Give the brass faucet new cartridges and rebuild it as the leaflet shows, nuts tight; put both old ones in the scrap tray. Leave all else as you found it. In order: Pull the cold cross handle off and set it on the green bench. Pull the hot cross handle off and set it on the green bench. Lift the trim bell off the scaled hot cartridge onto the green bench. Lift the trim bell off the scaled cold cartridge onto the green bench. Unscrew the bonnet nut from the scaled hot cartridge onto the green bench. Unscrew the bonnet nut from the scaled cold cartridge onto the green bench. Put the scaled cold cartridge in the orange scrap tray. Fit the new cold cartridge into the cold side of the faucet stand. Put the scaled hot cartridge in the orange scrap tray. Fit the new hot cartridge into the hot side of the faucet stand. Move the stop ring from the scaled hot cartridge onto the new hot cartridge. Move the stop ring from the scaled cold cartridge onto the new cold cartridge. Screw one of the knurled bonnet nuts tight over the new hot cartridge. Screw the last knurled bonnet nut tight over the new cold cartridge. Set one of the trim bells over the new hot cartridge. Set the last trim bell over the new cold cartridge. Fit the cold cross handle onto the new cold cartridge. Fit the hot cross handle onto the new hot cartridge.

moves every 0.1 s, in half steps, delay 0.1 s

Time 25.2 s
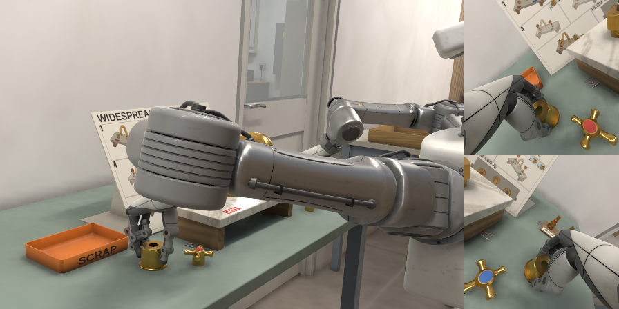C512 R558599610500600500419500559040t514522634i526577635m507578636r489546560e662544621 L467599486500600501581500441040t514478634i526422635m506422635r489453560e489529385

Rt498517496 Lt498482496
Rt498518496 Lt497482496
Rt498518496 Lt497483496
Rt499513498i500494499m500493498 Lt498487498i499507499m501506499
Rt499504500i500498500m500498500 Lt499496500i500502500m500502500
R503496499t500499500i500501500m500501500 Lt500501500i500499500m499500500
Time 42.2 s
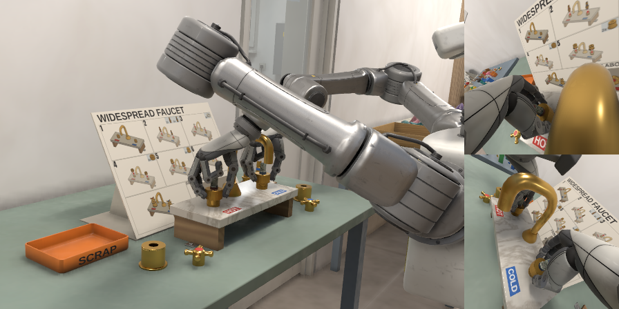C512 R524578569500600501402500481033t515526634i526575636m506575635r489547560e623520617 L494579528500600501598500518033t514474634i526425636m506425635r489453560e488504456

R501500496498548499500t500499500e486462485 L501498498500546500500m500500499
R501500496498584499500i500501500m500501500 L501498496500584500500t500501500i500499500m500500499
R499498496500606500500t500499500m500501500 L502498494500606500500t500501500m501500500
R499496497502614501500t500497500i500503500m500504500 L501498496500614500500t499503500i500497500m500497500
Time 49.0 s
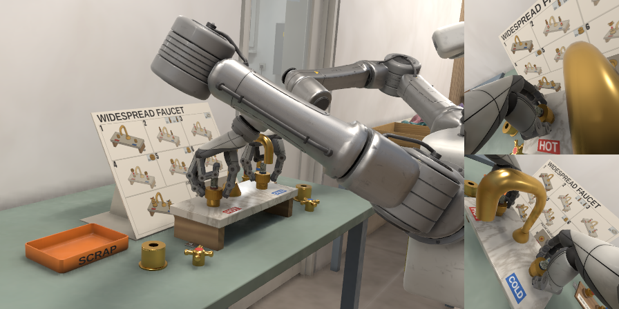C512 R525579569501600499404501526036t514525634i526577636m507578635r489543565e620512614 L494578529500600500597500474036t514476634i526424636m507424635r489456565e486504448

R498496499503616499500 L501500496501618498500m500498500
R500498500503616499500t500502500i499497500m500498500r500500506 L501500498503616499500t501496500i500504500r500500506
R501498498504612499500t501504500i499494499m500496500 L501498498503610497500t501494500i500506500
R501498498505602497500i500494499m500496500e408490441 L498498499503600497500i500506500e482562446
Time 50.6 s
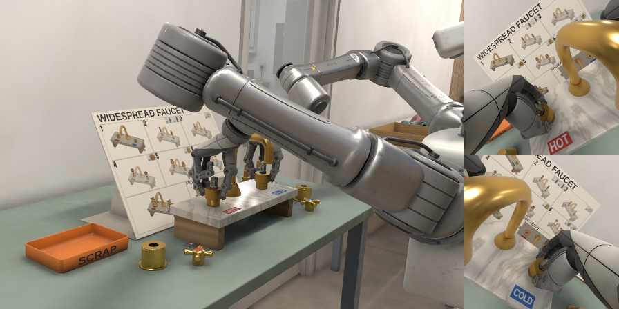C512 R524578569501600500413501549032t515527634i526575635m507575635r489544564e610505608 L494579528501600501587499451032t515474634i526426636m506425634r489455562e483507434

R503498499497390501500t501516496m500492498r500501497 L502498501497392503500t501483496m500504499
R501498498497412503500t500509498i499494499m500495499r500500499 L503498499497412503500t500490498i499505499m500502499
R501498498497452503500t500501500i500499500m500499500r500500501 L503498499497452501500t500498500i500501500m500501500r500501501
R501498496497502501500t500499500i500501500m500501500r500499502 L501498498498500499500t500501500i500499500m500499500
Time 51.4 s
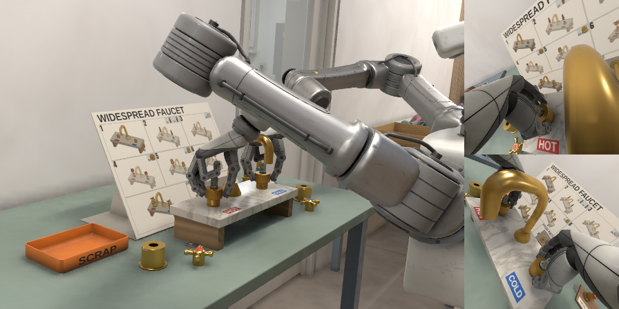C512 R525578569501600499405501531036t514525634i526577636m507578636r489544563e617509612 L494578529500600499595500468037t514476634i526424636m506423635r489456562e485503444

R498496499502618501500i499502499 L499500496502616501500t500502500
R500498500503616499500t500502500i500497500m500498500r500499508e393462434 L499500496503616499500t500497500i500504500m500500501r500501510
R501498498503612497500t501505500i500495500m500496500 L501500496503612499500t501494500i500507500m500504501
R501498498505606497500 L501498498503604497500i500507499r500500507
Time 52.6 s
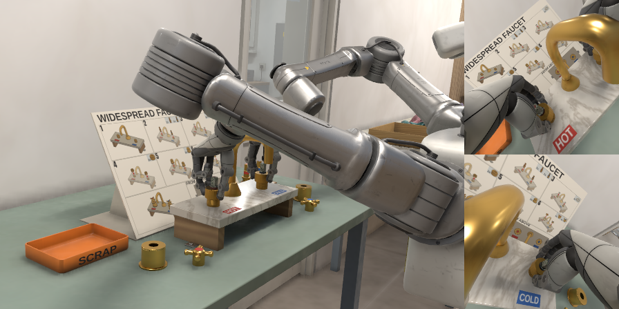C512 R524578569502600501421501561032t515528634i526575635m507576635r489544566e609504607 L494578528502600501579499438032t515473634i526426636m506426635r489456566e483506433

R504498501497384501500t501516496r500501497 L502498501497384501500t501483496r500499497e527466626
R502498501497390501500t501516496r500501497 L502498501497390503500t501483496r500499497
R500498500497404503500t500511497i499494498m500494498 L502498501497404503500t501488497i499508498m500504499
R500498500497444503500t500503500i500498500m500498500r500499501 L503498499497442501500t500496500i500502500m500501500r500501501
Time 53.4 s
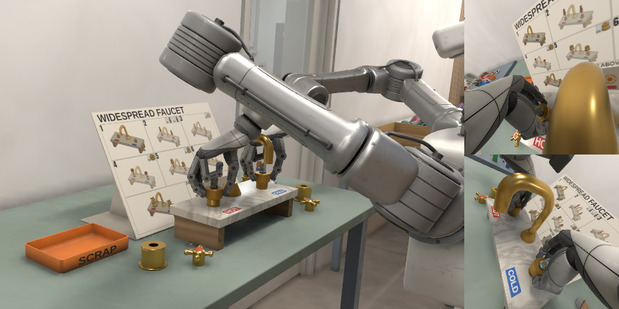C512 R525578569501600500400501500035t515526633i527577636m506578635r489544564e623516616 L494578529500600500600500499035t514476634i526425636m506424635r489456565e488502454

R499496497502614501500t500497501i500502500m500503500 L502498494502612501500t500503500i500497500m500497500e475526387
R498496499502618501500 L501500496503616499500i500496500m500496500
R499496497503616499500t500500501i499498500m501499500r500500507 L501500496501616498500t500498500i499505499m501500500r500500507
R501498498503612499500t501504500i499494500m501495500 L501500496501612498500t501494500i499509499m501504500
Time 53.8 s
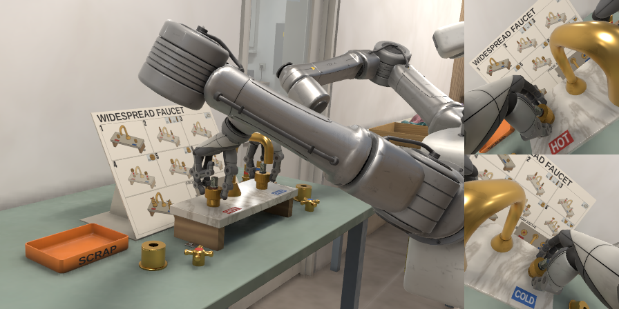C512 R525578569500600498430501572040t514523634i527579636m506580635r489544565e609505608 L494578529500600499570499429041t514478634i526422636m506421635r489456565e483506433

R501498498505608497500t501506500 L499498497503608499500
R503498499505582497500t501505500i500499500m500495500 L498496499505582497500t500498500i500501499m500505500
R503498499503542497500t500502499i499497499m500499499 L498498499505542497500t500496499i500504499m500501500
R504498499501492498500t501508498i499494498m500496498r500500499e501496498 L503498499503492499500t501488498i499508498m499503499r500500498e496512499
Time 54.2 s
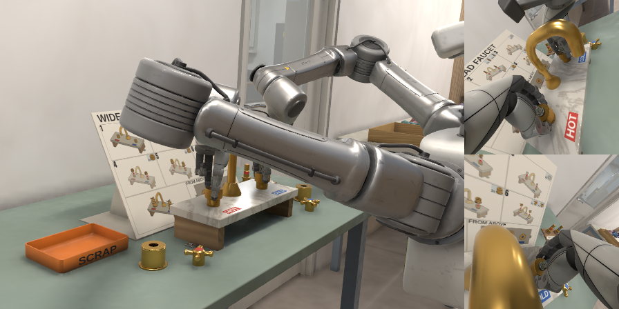C512 R524578569500600500489500599034t514526635i526576636m507576636r489544571e590502597 L494578528500600500511500401034t514476634i526425636m507425636r489456571e479519419

R504500499500444500500t501514497i499491498m499493498r500500497 L506498500501444498500t502482496i498512498m499505498r500500497
R504498499500412500500t501518496i499490498m499492498 L506498500501412498500t501487497i498510498m500504498r500500497
R504498499500394500500t501517496i499490498m500492498r500500497 L506498502500394500500t501486496i498511497r500500497
R504498501500386500500t501516496r500500497 L503498503497386501500t501485496i498512496m500505498r500500497
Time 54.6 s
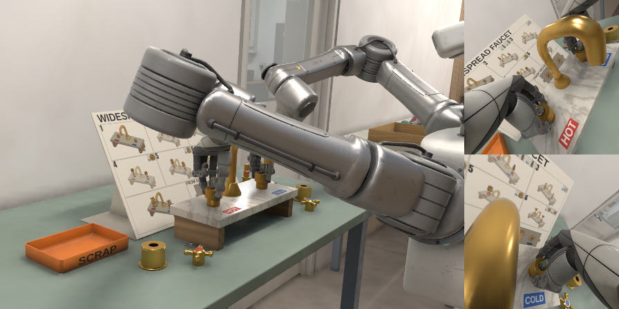C512 R524578569501600500448500586032t515527634i526575636m506576635r489544569e597502601 L494578528501600501551500414032t515474634i526426636m507425635r489456568e480515422

R504498501497382501500t501516496r500500497e602542560 L503496503497380501500t501483496i498513497m500506498r500500497
R503498499497384501500t501516496r500500497 L504496501497382501500t501482496r500500497
R503498499497388501500t501516496r500501497 L504496501497388503500t501482496r500499497e532466624
R502498501497396501500t501514497i499491498m500493498 L502498501497396503500t501485497i499510498m500504499
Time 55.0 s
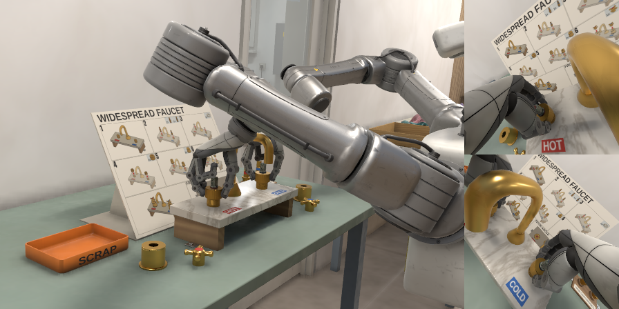C512 R524578569501600502402501521032t515527634i526574636m507576635r489544565e616509612 L494578528501600501598499479032t514474634i526427636m507426634r489456564e484506442

R500498500495430503500t500506499i499497499m500497499r500500501 L503496499497428503500t500494499i499504499m500502500r500500501
R498498499495474503500t500499500i500501500m500501500r500499502 L503498499497474501500t500500499i500499500m500499500
R501498496497528501500 L503498499500528500500t500501500
R501498496500572500500i500501500m500501500 L501498498500572500500i500499500e487500441
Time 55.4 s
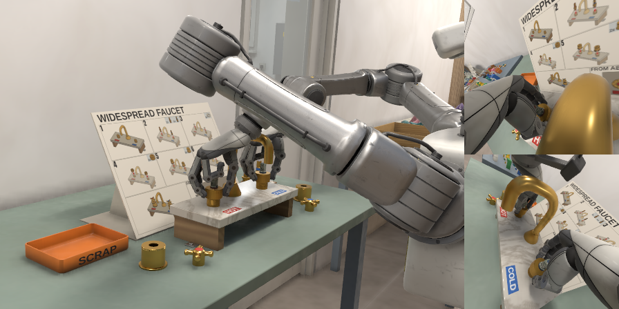C512 R524578569500600500401500483034t514525634i526575636m507576635r489544565e623518617 L494578528500600500599500516035t514475634i526425636m507424635r489456565e488503456

R502498494500598500500t500499500i500501500m500501500 L501498496500598500500t500501500m500500499
R499496496500612500500t500498500i500502500m500502500 L502498494500610500500t500502500i500498500m500498500
R499498497502618501500t500497500i500503500m500503500e405446444 L501498496500614500500t500503500i500497500m500497500
R498498499503618499500 L501500496501618498500
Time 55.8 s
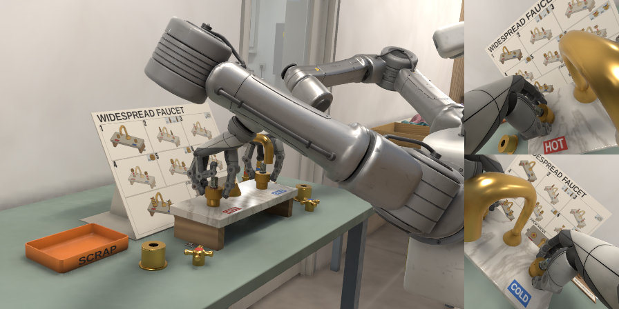C512 R525578569500600498419501559039t514524634i526579636m507579635r489544565e611505609 L494578529500600499581500441039t514478634i526423636m507422635r489456565e483507435

R500498500503616499500t501505500i499494500m500496500r500500506 L501500496501616498500t501495500i500508499m500503500r500501507
R501498498503608497500i499494500e399482436 L499498496503608499500i500508499
R503498499503592497500t501505500i499494500m500495500 L498496499505590497500i500505499m500504500
R503498499503556497500t500500499i500499500m500495500 L497496501505554497500t500498500m501500500
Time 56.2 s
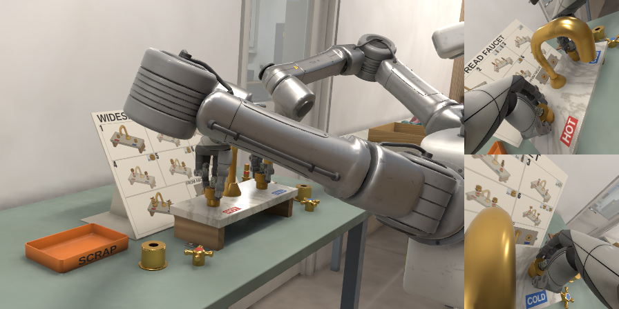C512 R524578569499600499481501598034t514526635i526575636m507577636r489543571e593501597 L494578528499600499519499402034t514475634i527426636m507424635r490457571e479518420

R504498499503508499500t500505499i500496499m500497499 L500498500503508497500t501492498i498507498m500502499r500499498e499506496
R506498500503456499500t501512498i499493498m500495498r500500498 L506500500501454498500t501485497i498510498m500505499r500500497
R506498500500416500500t501517497i499491498m500493497r500500497 L506498500500416500500t501482495i498511497m499506498r500500497
R504498499498396499500t501517496i498490498m500492497r500500497 L504498501500396500500t501483496i498512497m500506498r500500497
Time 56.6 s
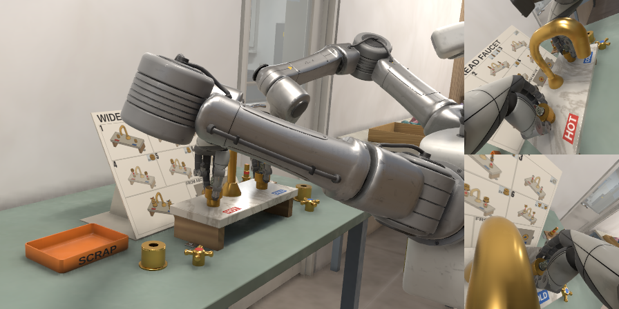C512 R524578569500600500460500592032t515527634i526575636m507576636r489544569e597501600 L494578528500600500540500408032t515473634i526426636m507425635r490457569e481513422

R504498501498386499500t501517496m500491497r500500497 L504498501500386500500t501484496r500500497
R504498501499382502500t501517495i498489497r500500497e601540560 L502498501499382502500t501484496r500500497
R504498499499382502500t501517495r500500497 L504496501497382501500t501483496r500500497
R503500499497386501500t501517495r500501497 L502496501497386501500t501483496r500499497e527472624
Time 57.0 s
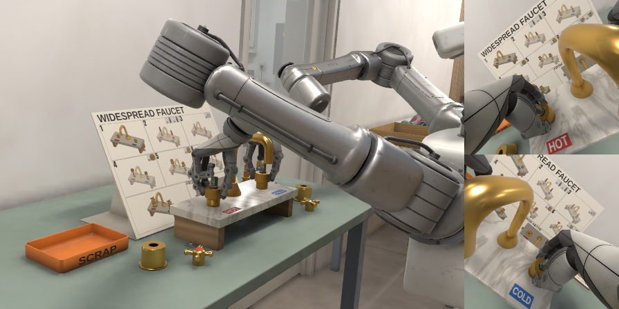C512 R524578569501600501406501534031t515528634i526575636m507576635r489544566e616508611 L494578528501600501594499466032t515474634i526426636m507426634r490457565e485504441

R500498500497394501500t501516496r500501497 L502498501497392501500t501483496r500499497
R500494500497422503500t501517496i499490498r500501497e529572533 L503494499497420503500t501482496r500499497
R500490500497462503500t501517496r500501497 L502490501497460501500t501482496
R501490498t501517496e501526509 L503490499t501482496r500499499
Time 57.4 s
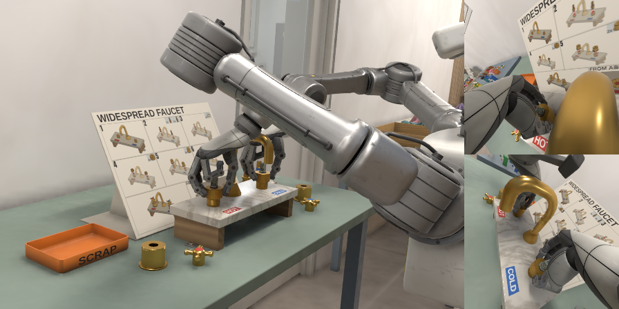C512 R524578569500600501402501481031t515527634i526574636m507575635r489545562e622518617 L494578528500600501598500519032t514474634i526427636m507426634r489455561e488502455

Rt501518496r500501499 Lt501482496r499498499
Rt501518496r500501499 Lt500485496i499510497m500504499
Rt501518496 Lt500488497i499509498m500503499
Rt501518495 Lt500488497
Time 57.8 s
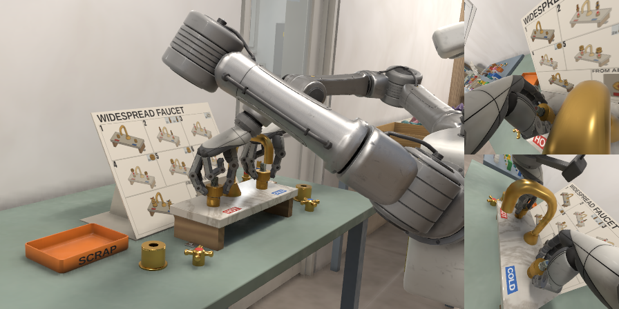C512 R524577569500600500402500480031t515527634i526574636m507575635r489546560e623520618 L494577528500600501598500521032t514474634i527427636m507426634r489453560e489501457

R501498496500498500500t501518495 Lt500488497
Rt501518495 Lt500488497
Rt501517495 L499498496t500488497
Rt501517496 Lt500488498
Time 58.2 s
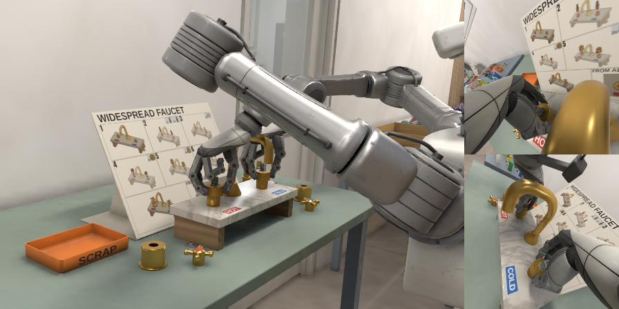C512 R524577569500600500402500479031t515527634i526574636m507575635r489546560e623521618 L494577528500600500598500521032t514474634i527427636m507426634r489453560e489501457

Rt501517496 L499498496t500487498
Rt501517496 Lt500487498
Rt501518496 Lt500487497
R503494499t501518496 L501494496t500487497
R501486498t501518496 L501486496t500487497
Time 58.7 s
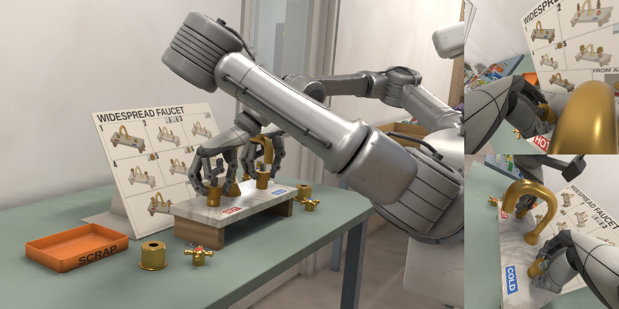C512 R524577569500600500402500479031t515527634i526574636m507575635r489546560e623521618 L494577528500600500598500521032t514474634i527427636m507426634r489453560e489501456

R501476498t501518495 L503476499t500488497
R501466496t501518495 L503468499t500488497
R503456497t501518495 L501458498t500487497
R501446498t501517496 L501446496t500485496i498510497m500504499
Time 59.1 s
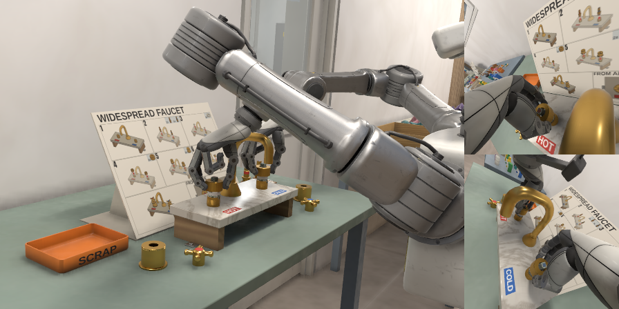C512 R524572569500600500402500479031t515527634i526574636m507575635r489546560e624519617 L494572528500600500598500521032t514474634i527427636m507426634r489453560e490499455

R501440498500502500500t501517496 L499440496500502500500t500483496i498511497m500505499
R503444505500506500500t501517496 L496444492500506500500t500482496
R509458511500510500500t501518496 L489458488500510500500t500483496
R514484528500514500500t501518496 L480484479500514500500t500483496
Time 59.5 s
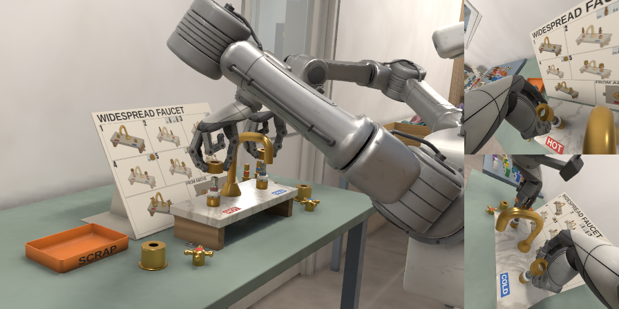C512 R525562570500600500402500481031t515527634i526574636m507575635r489546560e625516616 L494562527500600500598500519032t515474634i526427636m507426635r489453560e491495452

R521508540500518500500t501518496 L468510469500518500500t500483496
R524530548500526500500t501518495e537500503 L462532462500524500500t500483496
R526540550501532498500t501518495 L460542462500530500500t500483496
R525544552503534499500t501518495 L460546460500534500500t500483496
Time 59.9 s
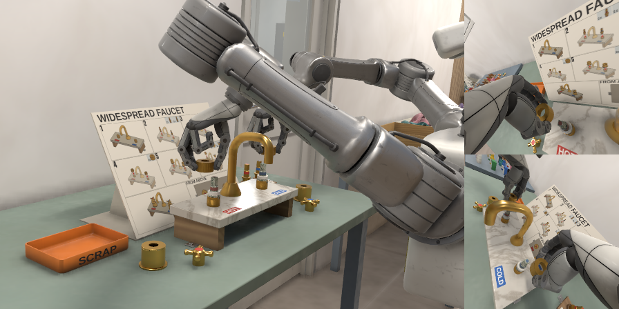C512 R529564579500600499400500497031t515527634i526574636m507575635r489546560e633515617 L486564522500600500600500503032t515474634i526427636m507426635r489453560e487499438

R527546553502536501500t501517495 L460548460502536501500t500483496
R526548550502536501500t501517496 L462548462502538501500t500483496e487534424
R524548548500538500500t501517496m500492498 L464550463502538501500t500483496
R523554545500538500500t501517496 L467554466500538500500t500483496
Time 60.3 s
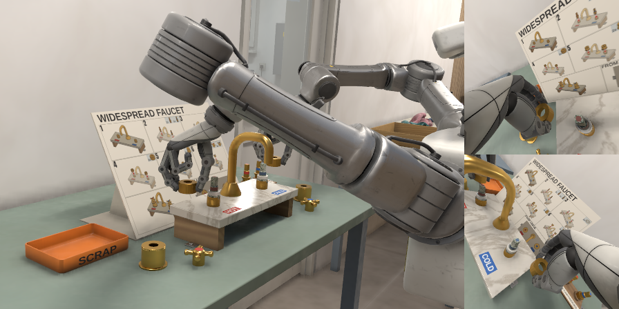C512 R533573589500600500402500519031t515527634i526574636m507575635r489546560e639516618 L479573515500600500598500480032t515474634i526427636m507426635r489453560e484504427

R522560543500538500500t501518496 L468560469500536500500t500483496
R519568538503536499500t501518495 L471566472502536501500t500483496
R515572530503534499500t501517495 L476570476502534501500t500483496
R511570518503528499500t500517495e477518507 L485570482502528501500t500483496
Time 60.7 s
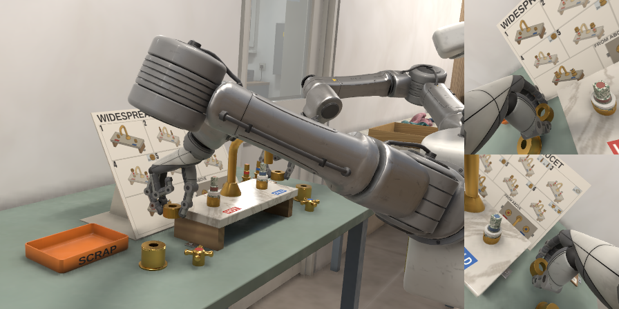C512 R538587599500600500412500548031t515527634i526574636m507575636r489546560e640520619 L472588508500600500588500453032t515474634i526427636m507426635r489453560e483515411

R507562511500522500500t500517496e475516505 L492562491502522501500t500483496
R505546504500512500500t500517496 L499548496t500483496
R504532501t500517496 L501532498500506500500t499483496
R503518499t500517496 L503518499t499483496
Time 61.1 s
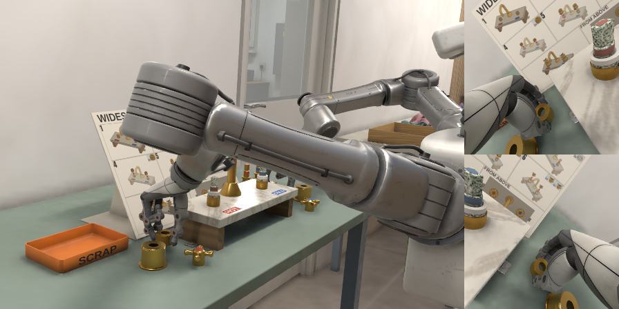C512 R539599601500600499419500559031t515527634i526574636m507575636r489546560e637523620 L470599507500600500581500442032t515474634i526427636m507426635r489453560e481519409

R503512499502500501500t500517496 L503510499t499483496
Rt500517496 Lt499483496
Rt500518496 Lt499483496
Rt500517496 Lt499483496
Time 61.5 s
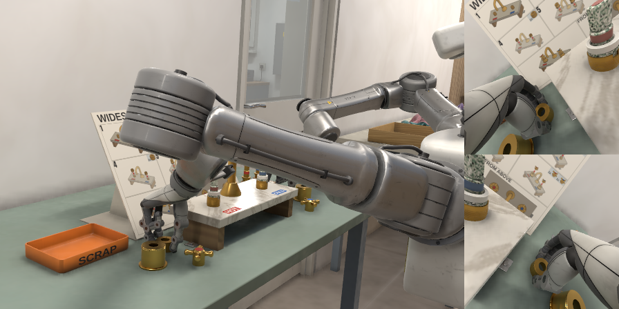C512 R539602601500600500419500559032t515527634i526574636m507575635r489546560e636524620 L470602507500600500581500441032t515474634i527427636m507426634r489453560e481521410

Rt500517496 Lt499483496
Rt500512497i499493498m500495498 L500500500t499488497i499508498m500504498
Rt500504500i500498500m500498500 Lt500496500i500502500m500501500
R501498498t500499500i500501500m500501500 L501498498t500501500i500499500m500499500
R501496498 L503496499
R503492499t500499500i500501500m500501500 L503492499i500499500m500499500
R503484499i500501500m500501500 L502484501t500501500i500499500m500499500e501490503
R503474499t500499500i500502500m500502500 L503474499i500498500m500498500e504486499
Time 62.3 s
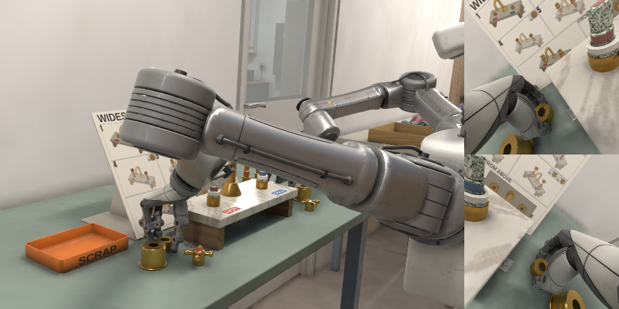C512 R539601601500600500419500559036t514524634i526576636m507577636r489546560e637523620 L470601507500600500581500441036t514476634i527425636m507424635r489453560e481520409

R503460499t499496500i500506500m500505500r500499502 L503460499t499505500i499494500m500495500r500501502e507482498
R500454500t499493500i499509500m500507500r500499505 L501454498t499508500i499491500m500491501r500502505
R501458498t498490500i499510500m500509500r500497507 L501458498t499509500i499490500m500490501r501503507
R501470498t499493499r500498507 L501472498r501502507
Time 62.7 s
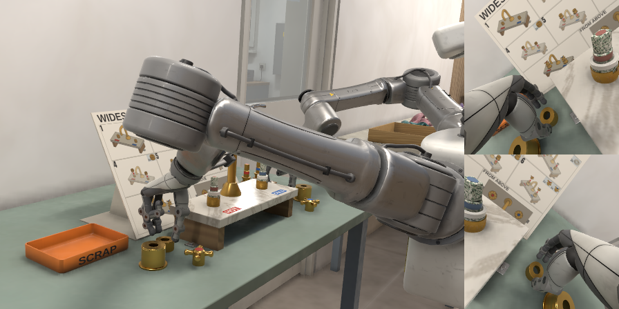C512 R539593601500600500419500559048t513519634i526583636m507583636r489545564e638520619 L470593507500600500581500441049t513482634i526417636m507417635r489455564e483516408

Rr500499506 L503484499t500502500m500497500r500501505
Rt500499500 Lr500500503
R503498499 Lr500500502
Rr500500501
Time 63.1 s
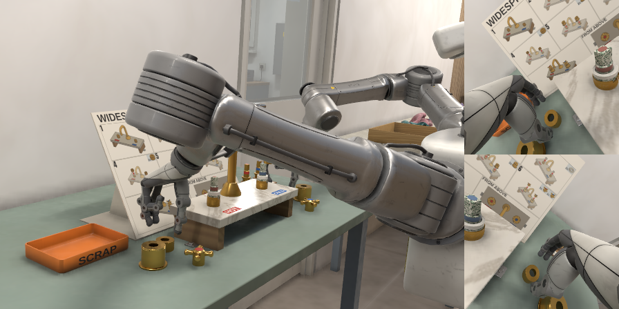C512 R539591601500600500419500559058t513514634i525588636m507588636r489543571e639520619 L470591507500600500581500441058t513486634i526413636m507412636r489457570e483516407

hold
hold
L502500501
hold
hold
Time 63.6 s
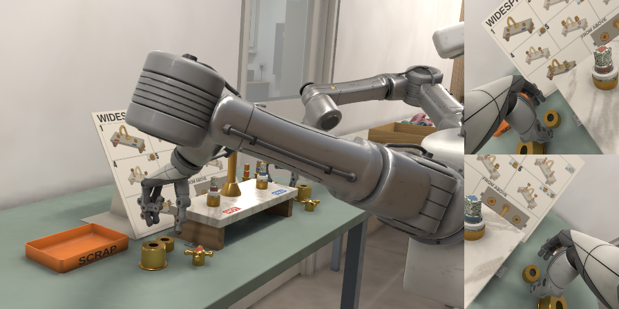C512 R539590601500600500419500559058t513514634i525588636m507588636r489543571e639519619 L470591507500600500581500441058t513486634i526413636m507412636r489457571e483516407

hold
Lt500501500i500498500m500501499
Lt499507501i498492501m499515493
Lt497515501i494483501m498532476
Lt497520499i492480498m499536457
Lt497516498i493486497m502522456
